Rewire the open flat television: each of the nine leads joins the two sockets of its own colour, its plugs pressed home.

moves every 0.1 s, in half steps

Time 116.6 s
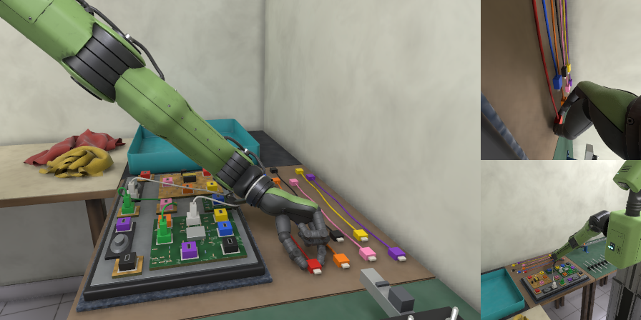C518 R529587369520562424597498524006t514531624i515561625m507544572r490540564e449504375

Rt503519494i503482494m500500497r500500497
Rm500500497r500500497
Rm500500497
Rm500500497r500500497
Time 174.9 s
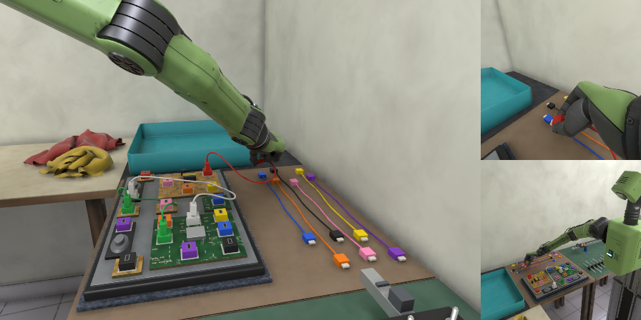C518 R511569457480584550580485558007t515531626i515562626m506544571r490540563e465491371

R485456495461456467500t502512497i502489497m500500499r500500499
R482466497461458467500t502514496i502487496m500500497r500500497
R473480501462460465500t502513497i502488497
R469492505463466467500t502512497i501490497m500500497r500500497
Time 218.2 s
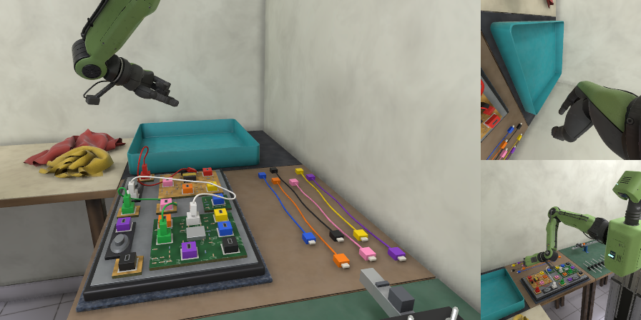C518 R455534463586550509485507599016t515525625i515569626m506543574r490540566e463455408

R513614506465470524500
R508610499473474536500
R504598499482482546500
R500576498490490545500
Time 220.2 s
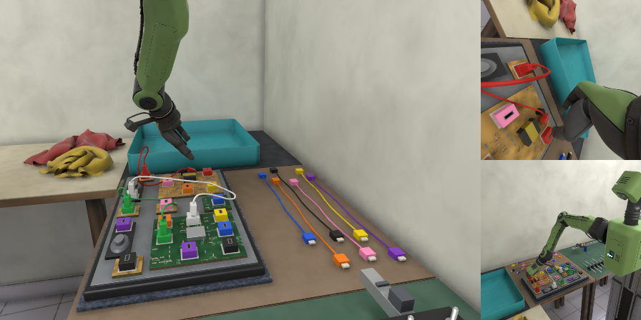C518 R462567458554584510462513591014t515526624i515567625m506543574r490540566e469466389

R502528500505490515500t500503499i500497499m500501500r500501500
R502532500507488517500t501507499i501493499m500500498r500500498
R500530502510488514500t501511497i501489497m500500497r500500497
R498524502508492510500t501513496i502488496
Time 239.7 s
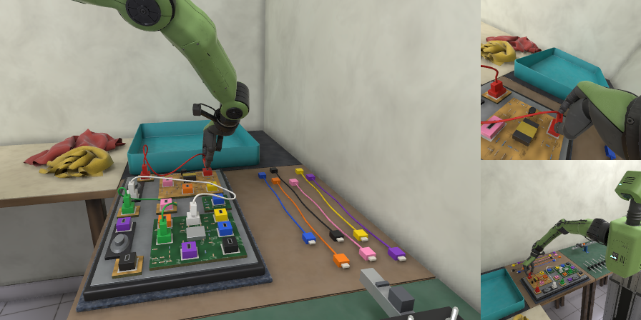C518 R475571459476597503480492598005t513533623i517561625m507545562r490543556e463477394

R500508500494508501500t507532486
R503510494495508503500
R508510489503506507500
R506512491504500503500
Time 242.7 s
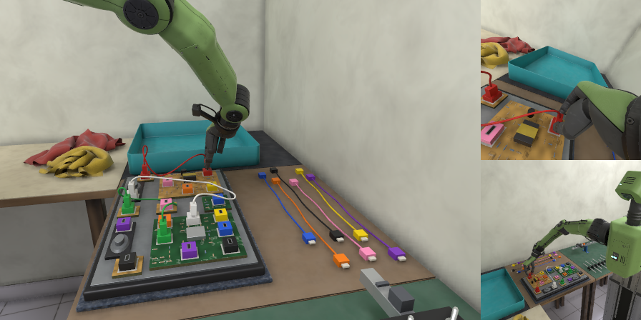C518 R475571458472596503488493599005t515533624i516561625m507545562r490543556e462479393

R497512506493504495500
R500514502496512501500
R505516497501512508500
R503518492502500500500
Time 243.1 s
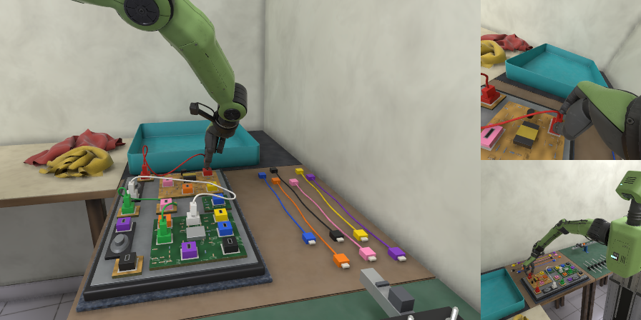C518 R475572459472596502491495599006t515532624i516560625m507545562r490543556e463478393

R502520490498488487500
hold
R501518496500500498500
hold
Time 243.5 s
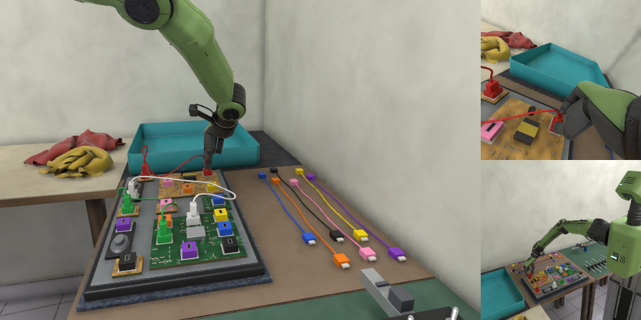C518 R475572458477597501485496599005t515532624i516560625m507545562r490543556e463477394

hold
hold
R501512494
hold
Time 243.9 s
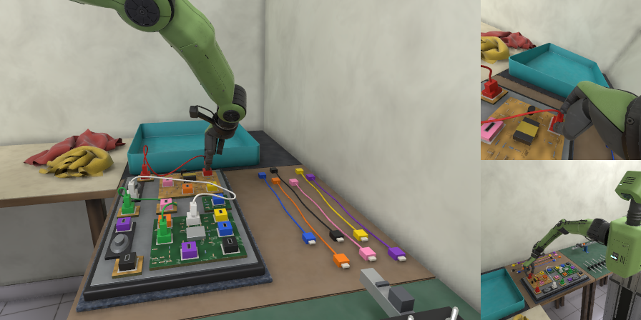C518 R475573458477597502486495599005t515533623i516561625m507545562r490543556e463478393

hold
Rt504535484i506466482
R500512498499496494500
R500512498500492490500
R501514496497496491500
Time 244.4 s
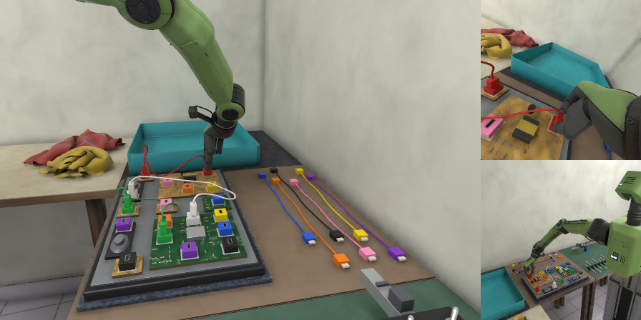C518 R475573458481598501482496598005t516533623i516561625m507545562r490543556e463477394

R501516492495500495500
R504516490498504500500
R503516492
hold
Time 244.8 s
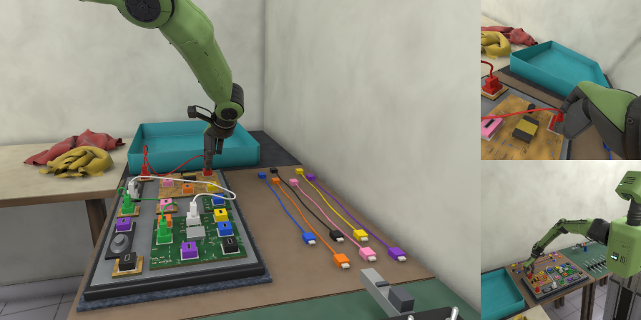C518 R476573458481598500484497599005t516533623i516561625m507545562r490543556e463476394

R501516492500502500500
hold
hold
R503512494498500502500t501518494i502482493
R503508494t501500500i500499500
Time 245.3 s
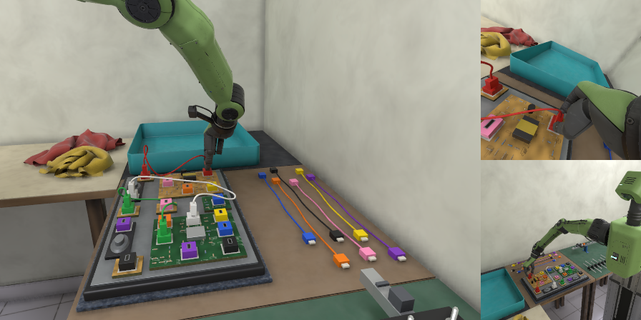C518 R476573458480598500484497599006t516533623i516562625m507545562r490543556e463477394

R503504496498498502500t500498500i500501500
R500502498t500497500i501502500
R500498500t499496500i500502500
R500494500498498500500t499494500i500504500m500499503r500499502
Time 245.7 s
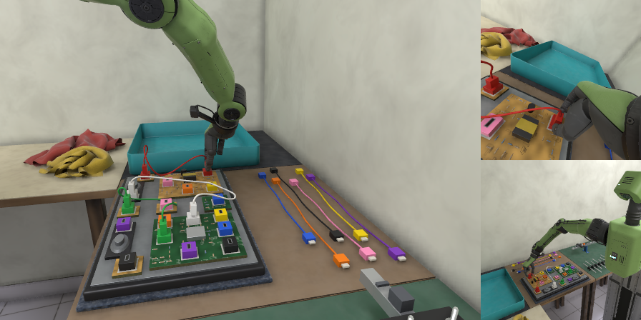C518 R476573458480598499483498599011t516529624i516565625m507545563r490543556e463476394

R504480501493488495500i499505500m500499506r500498506
R508462503487474492500t499497501i499503500r500497507
R507440507479460492500i499500500m499500506r500498506
R505422509472450495500m499500505r500499505
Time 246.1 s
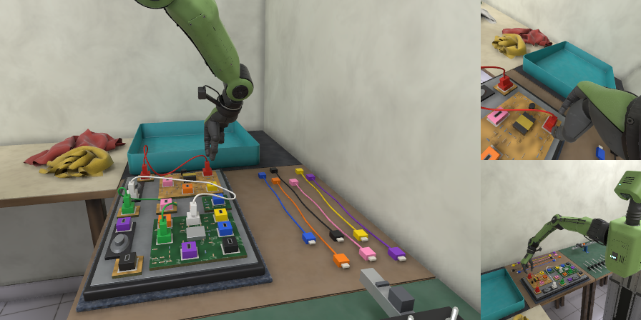C518 R478566458485598487466507594016t515525624i515569625m507544569r490540563e462468403

R506402509477450504500i500499500m500500502r500500503
R510400510488458510500m500500502
R514462527504480490500m500500502
R516534547516500466500
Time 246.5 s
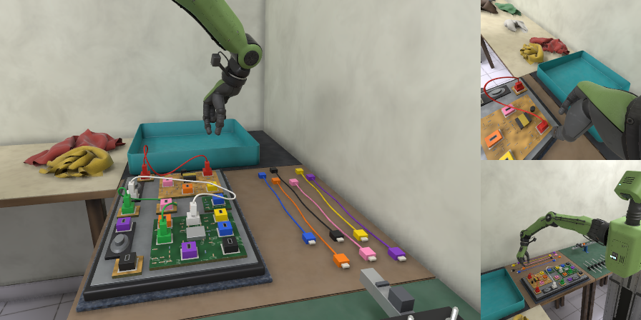C518 R481551463496597477443516580016t515525625i515568625m506544573r490540565e458460415

R519564556522508455500m500500502
R517558554524510454500
R513540539519510461500
R512526524513508470500
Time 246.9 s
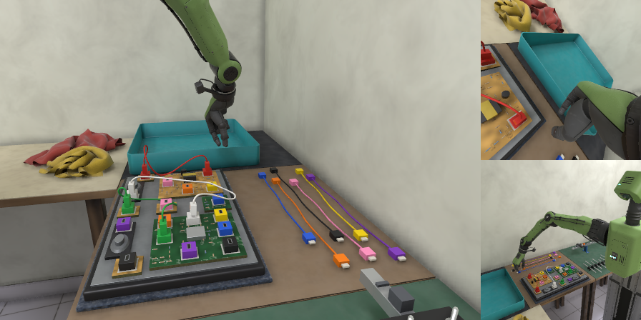C518 R485562474524597490454521586016t515525625i515568625m506544574r490540566e458460416

R509518518512508476500
R507516516512508478500
R508514512510508477500
R506510509510508475500
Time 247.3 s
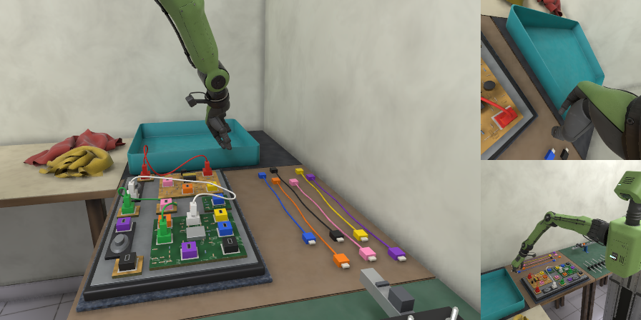C518 R488565477540591496463521590016t515525625i515568625m506544574r490540566e458460416

R505506509510508475500
R503502507510508477500
R503500505507508481500
R502500502507506483500
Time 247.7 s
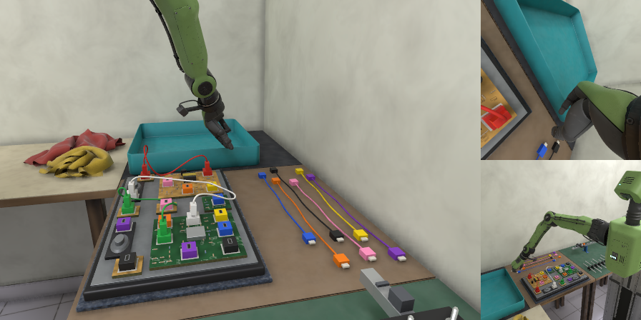C518 R489565478554584499472520594016t515525625i515568625m506544574r490540566e457459417

R502498500507504485500
R502496498507506485500
R500494498507506485500
R500492498505506485500
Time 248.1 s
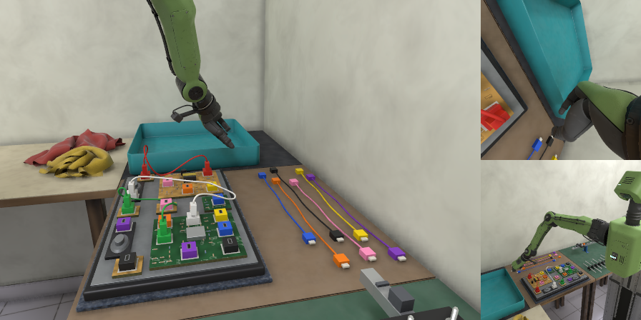C518 R490564478562578500477518596016t515525625i515568625m506544574r490540566e458460416

R501490496507506481500
R499486494508508479500
R497482491508508477500
R496476489508508475500
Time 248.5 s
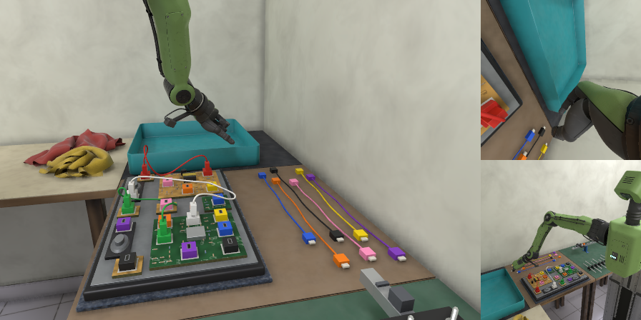C518 R490560477575566500486516598016t515525625i515568625m506544574r490540566e458459417

R493466481512514468500e507508485
R493448472515518458500e500500502
R494430466518524454500
R493416458520526453500
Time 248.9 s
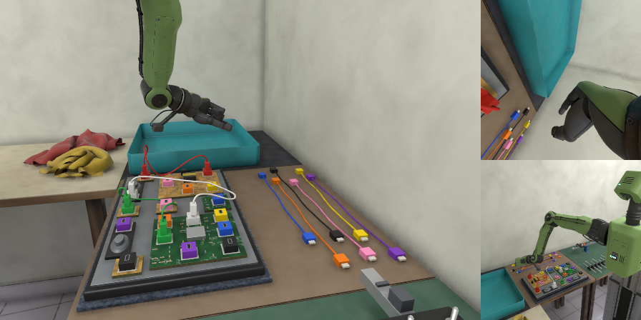C518 R489548471591542495504505600016t515525625i515568625m506544574r490540566e458460415

R487408447518530452500
R486404441518532454500
R498410443519540463500
R515424448521546473500
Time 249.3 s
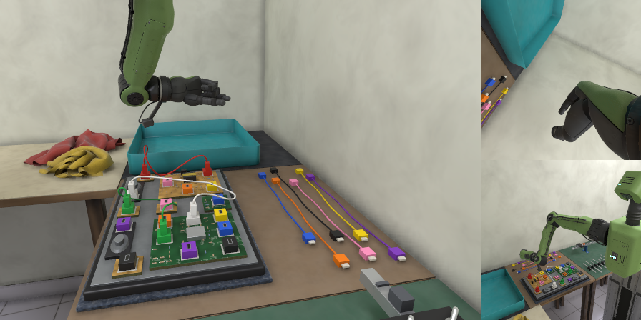C518 R488528458595517474528487595016t515525625i515568625m506544574r490540566e460462412

R538450448517554483500
R556474445512558488500
R574492438502552486500
R587496430497544481500
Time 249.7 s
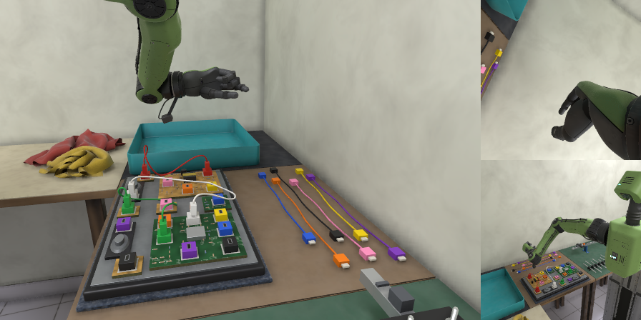C518 R500523445579510440560477576016t515525625i515568625m506544574r490540566e462473402

R594494429505546481500
R591494431515550484500
R575498440516546489500
R555500455516534493500
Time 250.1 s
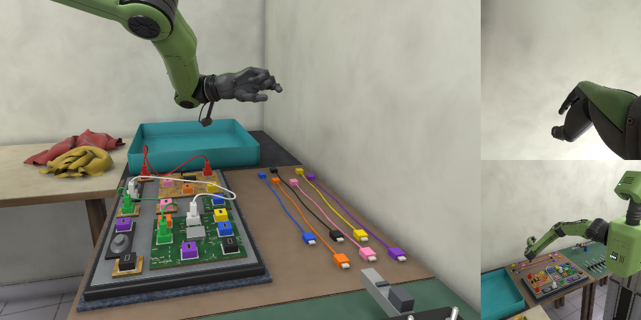C518 R516522431558509419578465552016t515525625i515568625m506544574r490540566e460481399

R528500477509518495500
hold
hold
hold
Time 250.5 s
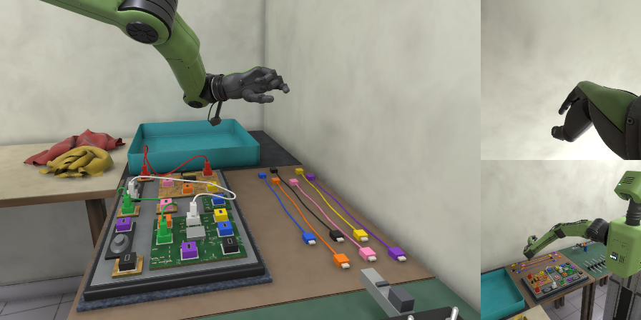C518 R519522428551511415581462544016t515525625i515568625m506544574r490540566e460483400

R500500500
hold
B502500495
B508500483
R500500500 B515500465
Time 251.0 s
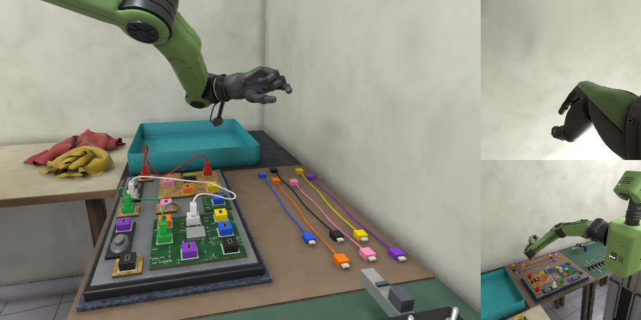C518 R521522424549511413582462542016t515525625i515568625m506544574r490540566e460483399

B522499449
R502502500 B527498438
B529498435
B527498439
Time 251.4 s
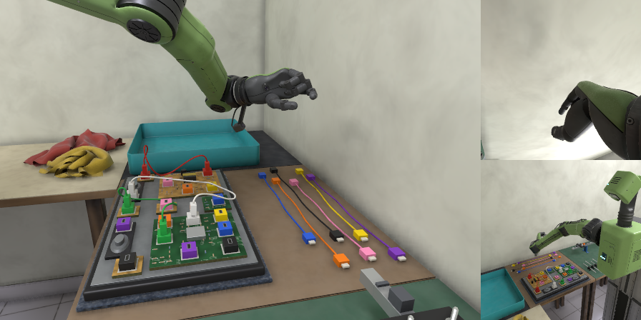C518 R529522402532511406589462526016t515525625i515568625m506544574r490540566e465483389

B523499448
B518499461
R498498500 B510500479
R498498502
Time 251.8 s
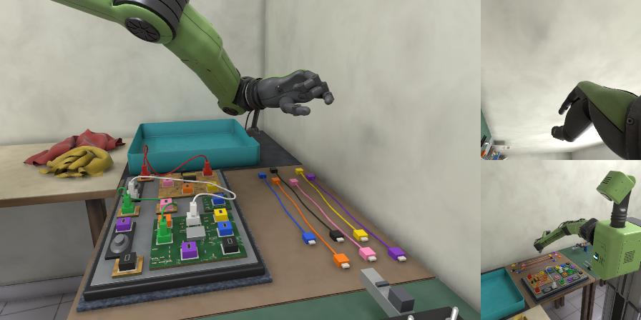C518 R532522390523511403591462517016t515525625i515568625m506544574r490540566e467483382

R498498502
hold
hold
hold
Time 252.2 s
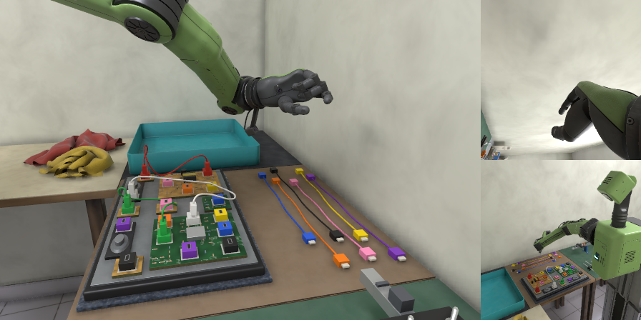C518 R532522391523511403591462517016t515525625i515568625m506544574r490540566e467483382

R500524502505498507500
R500550500512498512500
R498576498517496519500
R500592500521496522500
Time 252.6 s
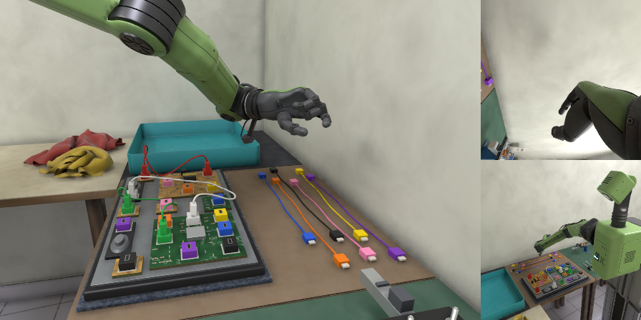C518 R532535391523522405594470516016t515525625i515568625m506544574r490540566e465487381

R500602500522496522500
R500604500522496522500
R500604500522494522500
R502602500523492520500
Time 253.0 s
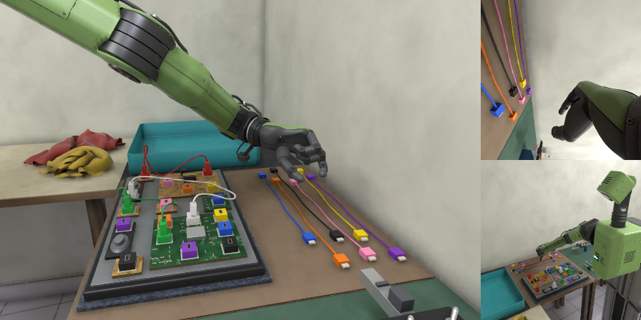C518 R532558391521541411598484515016t515525625i515568625m506544574r490540566e460498381

R500592500519490518500
R500576500518492515500
R500558500514494511500
R500540502511494508500
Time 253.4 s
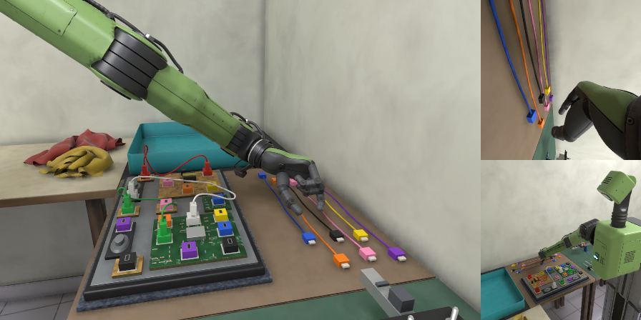C518 R532572391520552417598491518016t515525625i515568625m506544574r490540566e456505383

R500524502505496505500
R500512500504498503500
hold
R500502500
